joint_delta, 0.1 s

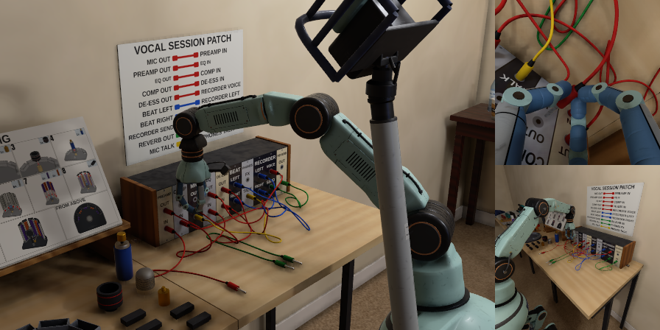R joints -20 33 61 -4 76 -83, 561 197 112, -1 -1 -100, -25 97 -1, 6, tips 0 -16 145, 7 5 143, -6 5 143. Torso joints 131. Base. Camera -597 1187 782, 65 -68 -33, -72 -69 0

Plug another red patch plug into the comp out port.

R500501501500496502501t501527483i493483491m502483494 B500500500
